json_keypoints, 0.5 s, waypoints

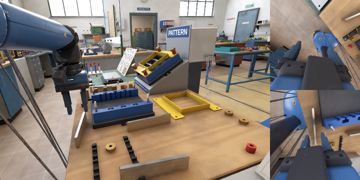R 164 -162 97, 0 -1 -100, 81 -59 1, 40. L 336 298 176, 0 0 -100, 0 -100 0, 94. Base. Camera -64 -588 313, 74 58 -34, 60 -80 -4
{"right": {"points": [163.3, -161.0, 216.7, 139.5, -144.1, 96.5, 187.9, -179.3, 96.8]}, "left": {"points": [336.1, 298.4, 295.5, 336.3, 241.3, 175.6, 336.4, 355.3, 175.5]}, "base": [0.0, 0.0, 0.000]}

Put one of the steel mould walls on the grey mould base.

{"right": {"points": [159.7, -158.7, 187.9, 137.4, -138.6, 67.9, 181.2, -179.5, 67.9]}, "left": {"points": [336.4, 298.8, 295.3, 336.6, 241.7, 175.4, 336.6, 355.7, 175.3]}, "base": [0.1, -0.1, 0.000]}
